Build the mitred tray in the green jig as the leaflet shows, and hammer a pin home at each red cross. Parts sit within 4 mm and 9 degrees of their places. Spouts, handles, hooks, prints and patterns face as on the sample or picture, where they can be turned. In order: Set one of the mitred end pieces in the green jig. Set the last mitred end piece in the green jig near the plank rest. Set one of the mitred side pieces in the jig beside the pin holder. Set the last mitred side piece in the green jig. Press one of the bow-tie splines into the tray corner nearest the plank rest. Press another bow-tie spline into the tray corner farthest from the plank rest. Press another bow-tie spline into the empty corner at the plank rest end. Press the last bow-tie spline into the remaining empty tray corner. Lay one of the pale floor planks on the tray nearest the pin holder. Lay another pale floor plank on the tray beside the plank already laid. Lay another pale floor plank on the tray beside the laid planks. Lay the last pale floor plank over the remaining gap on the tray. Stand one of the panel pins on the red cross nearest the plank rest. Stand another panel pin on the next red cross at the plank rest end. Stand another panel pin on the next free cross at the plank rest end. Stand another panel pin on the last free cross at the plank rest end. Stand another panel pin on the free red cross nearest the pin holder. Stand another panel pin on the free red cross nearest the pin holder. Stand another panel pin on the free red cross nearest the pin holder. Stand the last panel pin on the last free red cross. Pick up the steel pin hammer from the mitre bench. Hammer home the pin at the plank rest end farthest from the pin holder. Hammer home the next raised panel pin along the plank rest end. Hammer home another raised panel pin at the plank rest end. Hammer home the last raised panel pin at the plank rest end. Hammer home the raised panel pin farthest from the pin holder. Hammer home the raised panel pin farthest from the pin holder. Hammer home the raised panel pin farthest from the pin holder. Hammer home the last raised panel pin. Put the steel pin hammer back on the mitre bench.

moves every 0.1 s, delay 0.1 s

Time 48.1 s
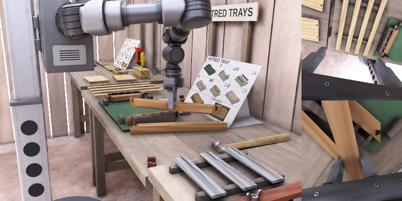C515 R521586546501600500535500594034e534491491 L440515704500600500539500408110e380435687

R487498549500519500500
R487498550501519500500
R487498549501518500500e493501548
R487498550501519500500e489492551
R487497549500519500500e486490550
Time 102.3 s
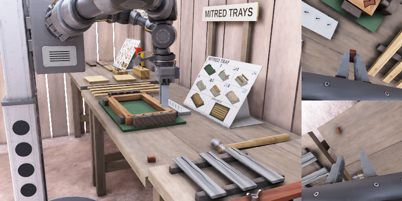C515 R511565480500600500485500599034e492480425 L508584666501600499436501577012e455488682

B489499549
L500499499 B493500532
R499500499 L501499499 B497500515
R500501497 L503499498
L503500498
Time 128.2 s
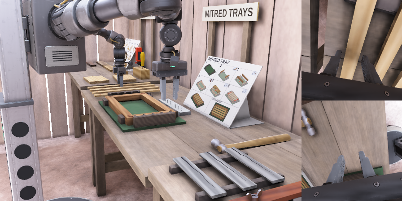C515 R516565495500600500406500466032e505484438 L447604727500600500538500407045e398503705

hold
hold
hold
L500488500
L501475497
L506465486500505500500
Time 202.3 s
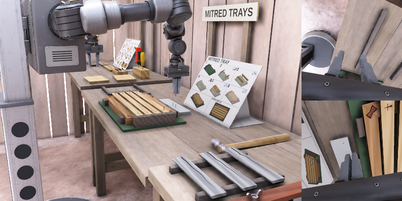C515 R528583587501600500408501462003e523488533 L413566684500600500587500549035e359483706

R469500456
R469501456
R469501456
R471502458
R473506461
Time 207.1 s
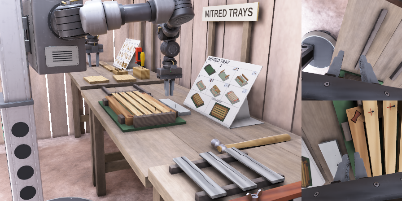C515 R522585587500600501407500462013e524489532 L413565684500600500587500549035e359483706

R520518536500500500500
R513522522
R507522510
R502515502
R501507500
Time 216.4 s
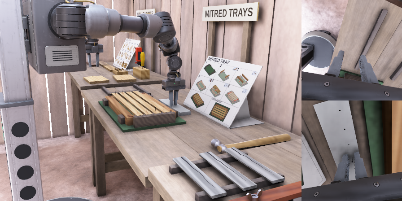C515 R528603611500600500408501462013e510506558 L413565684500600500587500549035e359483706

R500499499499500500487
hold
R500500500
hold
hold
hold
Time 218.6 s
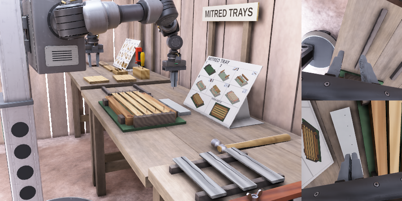C515 R528579610501600499407500462003e511489555 L413566684500600500587500549035e359483706

R500499497 L501499498 B485501454
R500499496 B482501442
B479501434
L501500499 B476502428
B476502425
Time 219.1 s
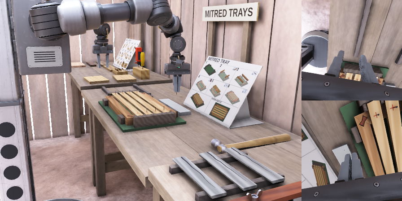C515 R529579578500600499402500480003e504489531 L431565673500600500595500531035e379483705

R499499499 B477502428
B479501435
B482501444
B486501456
R500500502 L500500502 B490500469
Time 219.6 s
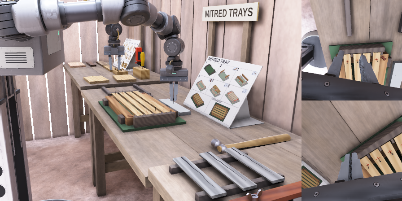C515 R522579539500600500400500504003e485489498 L449565655500600500600500508035e408483698

B495500485
R500500503 L499500502
hold
hold
hold
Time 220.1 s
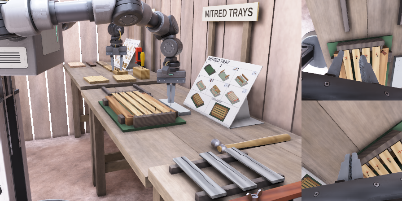C515 R520579534500600499400500508003e480489492 L451566652500600500600500504035e413483696

hold
R490501503500496500500
R479502508500491500500
R467503513500487500500
R460503515501484500500
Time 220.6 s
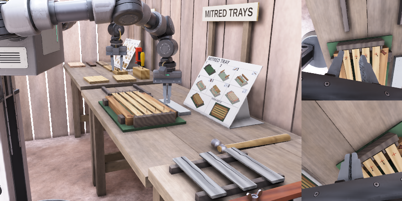C515 R514580536501600499400501500003e480488491 L452565652500600500600500504035e413483696

R456504517501482500500
R456504516500482501500
R458506516500483501500
R461509515500484501500
R472513511500489501500
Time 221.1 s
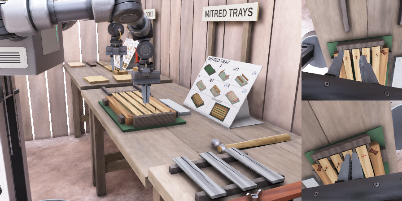C515 R492582544500600500405500470003e480487490 L451565652500600500600500504035e413483696

R484515506500494500500
R494512502
R498506500501499500500
hold
R500500499500500500500
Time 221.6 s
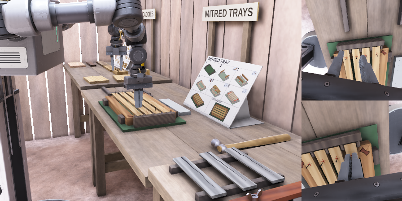C515 R486588547500600500408500462003e480490492 L452565652500600500600500504035e413483696

hold
hold
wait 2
R501500500
hold
hold
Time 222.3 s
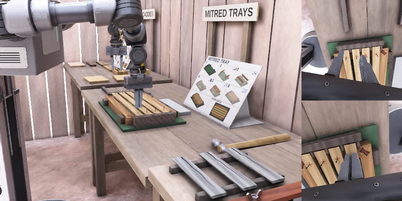C515 R486588546500600500408500462003e480491492 L451565652500600500600500504035e413483696

hold
R498505503501500501500
R497510506502500501500
R498512505502500501500
R499510502
R500509500
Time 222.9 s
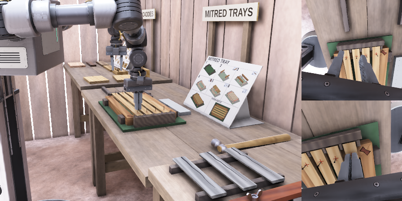C515 R486591548499600502407500462003e480493493 L451565652500600500600500504035e413483696

R500512500
R500516500500500500500
R500517500
R500515500
hold
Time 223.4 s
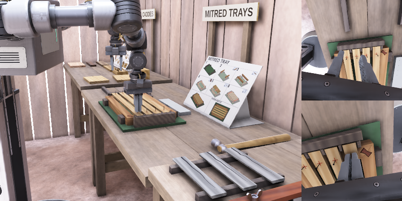C515 R486593548500600503407501462003e480495493 L451565652500600500600500504035e413483696

hold
R500506500
R499502500500500500510
R499501500
hold
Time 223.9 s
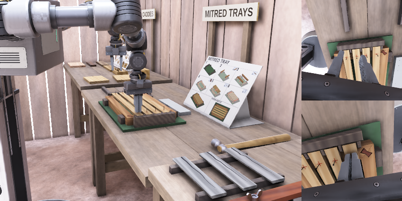C515 R486593548500600503407501462003e480495493 L451565652500600500600500504035e413483696

hold
R500497499
R500488499
R500478496
R496471484499502500500
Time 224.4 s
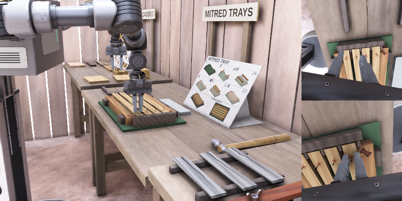C515 R486592548500600503407501462013e480494492 L451565652500600500600500504035e413483696

R492469470499503501504
R488476457500504501500
R487486449500505500506
R486492446500506500500
R486493446499506501500e493490450
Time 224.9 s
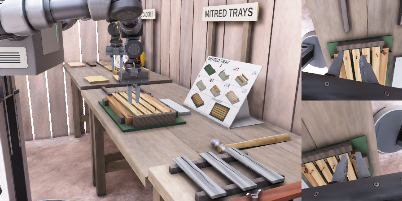C515 R482579532500600502405501467019e480485475 L451565652500600500600500504035e413483696

R486492446499506501500e490490449
R486492447499506500504e487491450
R485493447499506500500e484494449
R486493447499506500500e480493449
R486492446500506501500e475493447
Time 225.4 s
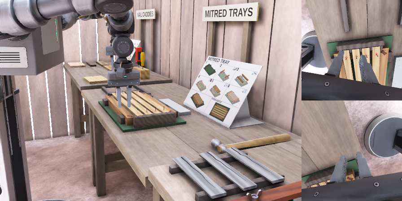C515 R475575505500600502403501478023e475481449 L451565652500600500600500504035e413483696

R486492447500506501504
R485492447499506500500
R485492446499506500500
R486492446499506500500
R486492447499505501504
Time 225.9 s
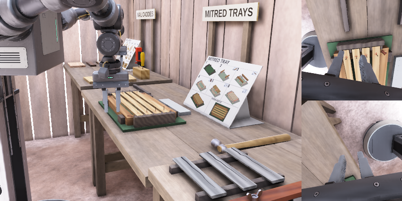C515 R468571477500600501401500488027e460479421 L452565652500600500600500504035e413483696

R486493447499505501500e453502457
R486492447499506500500
R486492448499506500500e448503464
R486493451499505500503e450503470
R490495462499504500500
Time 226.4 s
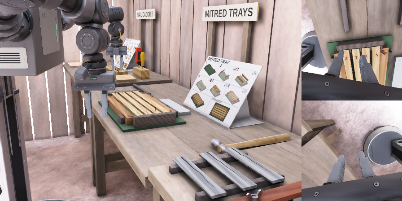C515 R461567450500600501400500498031e434481398 L452565652500600500600500504035e413483696

R493496474499503500500
R497497485499502501500
R500499493
R500500498
hold
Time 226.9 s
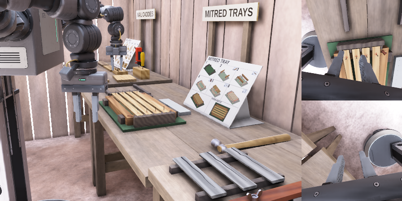C515 R458565437500600500400500503034e422483391 L451565652500600500600500504035e413483696

hold
hold
B502500497
B507500488
B514500474
L502500499 B522499460
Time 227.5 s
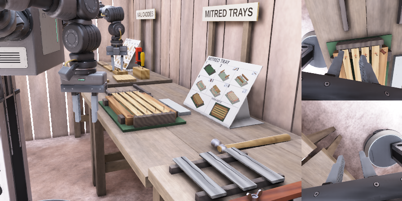C515 R457565436500600500400500504034e421483390 L453565651500600500600500503035e416483696

R502501498 L503500498 B529499449
R501501498 L503500498 B535498439
B539498431
L501500499 B542497425
R499500499 B544497422
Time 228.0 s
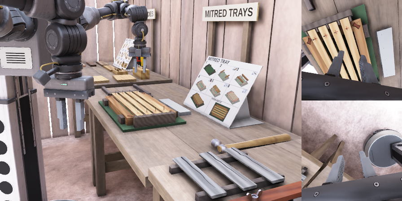C515 R450565420499600500403499523034e406483382 L489565631500600500599500483035e460483682

B543497422
B542497426
R499500500 B539497430
B535498437
B530498447
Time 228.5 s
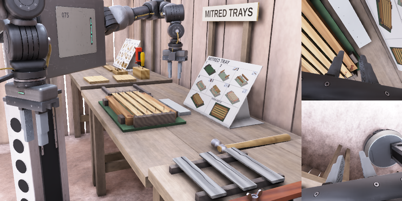C515 R436565399500600500413499549034e382483375 L531565592500600500590500457035e517483649

B524499459
R500499501 B517499470
L499500502 B508499485
R500499502 L498500504
hold
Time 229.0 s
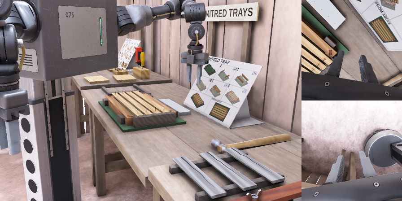C515 R427566390499600501420499560034e371483374 L547565569500600500584500445035e541483627

hold
hold
hold
hold
hold
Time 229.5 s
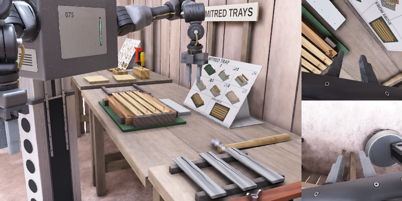C515 R427566391500600500420499561034e371483374 L547566569500600500584500445035e541483628

L500500499500499500500 B500500500
L503503491501491499500
L507505481503482499500
L510507473504475499500
L512508469504471498500
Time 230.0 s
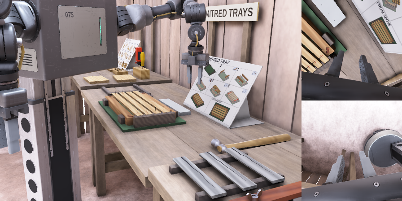C515 R427565391500600500420500561034e371483374 L548567566501600502590500456035e544482622

L512509468504469498500
L512508468505468499500e517492451
L511508468505468500500
L510508468505469500500
L510508468504469501500
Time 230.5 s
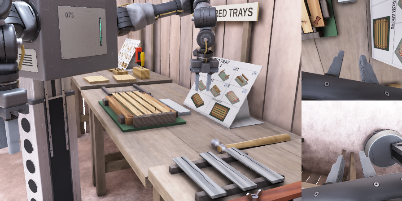C515 R427566391500600500420500561034e371483374 L555571548498599512599500515035e555478593

L510508468504469501503e507501459
L510509468504469502500e505502459
L510509467504469502500e504506462
L510509467504469503500e503512465
L510508466503469503500e502513468
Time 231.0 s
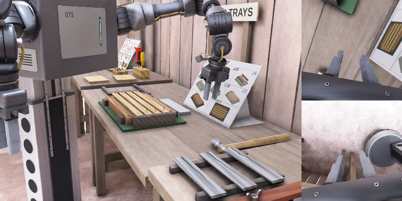C515 R427566391500600500420500561034e371483374 L559575533488598516580500560038e558480576

L510509466503469503500e501515470
L509508467502469503500e498508468
L509508466502469504500e498510471
L510508465501469504500e498515474
L510509465501469505500e498519476
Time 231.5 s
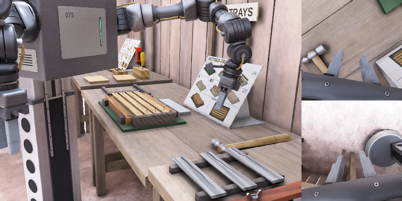C515 R427565391500600500420500561034e371483374 L565580516474596510535500594038e558486559

L511509465500469505503
L511508464499469505500
L510508465499470504500
L509508471499474503500
L507508478499481503500
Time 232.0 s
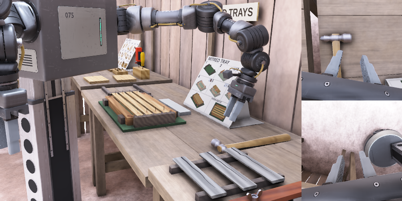C515 R427565391500600500420500561034e371483374 L570584497464593493481500598041e556497547

L504506487499489502500
L502502494500495500500
L501500498500498499500
hold
hold
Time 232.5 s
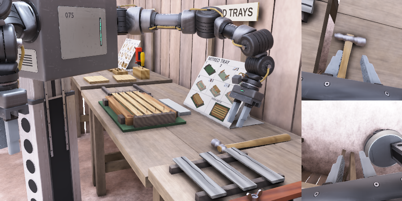C515 R427566391500600500420499561034e371483374 L572586491464592485462500592041e556501544

L501510499
L501521498500500501497
L501531497
L502534496
L501531497
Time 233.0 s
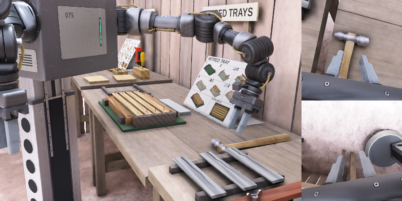C515 R427566391500600500420500561034e371483374 L572594490463592485462500592038e554506541

L500526499
L500522500
L500519500
L500511500
hold
